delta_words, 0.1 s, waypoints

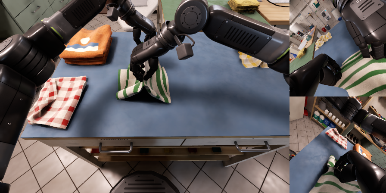R -2 337 317, 0 100 0, -100 0 7, 0, tips 16 42 122, 21 56 125, 4 55 124, -12 53 122, -28 54 109. L -2 338 472, -1 100 0, -100 -1 -4, 0, tips 16 -42 122, 21 -57 126, 4 -55 124, -12 -52 122, -28 -53 109. Base. Head 0 49. Camera 1305, 0 82 58, 100 0 0

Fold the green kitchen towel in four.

R down 36 tipaway 0 open 1t501505498i500496498m500498499r500500500l500500500 L right 1 down 36 tipaway 0t500493497i500506497m500501500r500499500l500499500 B500500500 E500499
